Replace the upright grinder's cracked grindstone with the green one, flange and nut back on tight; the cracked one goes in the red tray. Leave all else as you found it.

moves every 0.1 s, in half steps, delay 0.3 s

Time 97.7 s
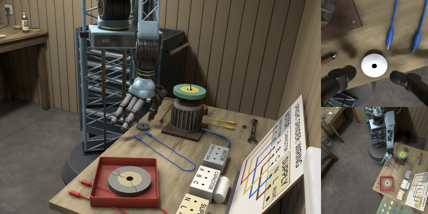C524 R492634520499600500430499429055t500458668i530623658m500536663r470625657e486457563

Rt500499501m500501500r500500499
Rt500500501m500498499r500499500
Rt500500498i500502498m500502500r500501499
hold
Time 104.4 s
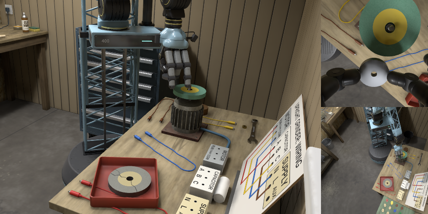C524 R516588521501600498538498408042t500465659i530595676m500531661r470595676e473434590

R544506500500480498500
R534506502500484500500
R526504502500488500500
hold
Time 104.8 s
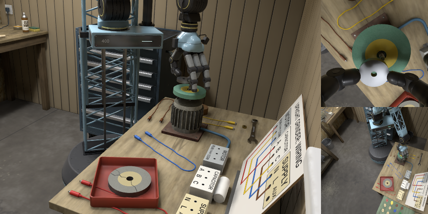C524 R529590521501600497557497418042t500465659i530595676m500531661r470595676e478438586

hold
hold
hold
hold
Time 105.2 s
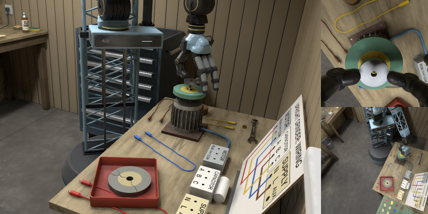C524 R535591521501600497564497423042t500465659i530595676m500531661r470595676e480440584

R498502498
R498506496
R498510496
R498510498
R498510500
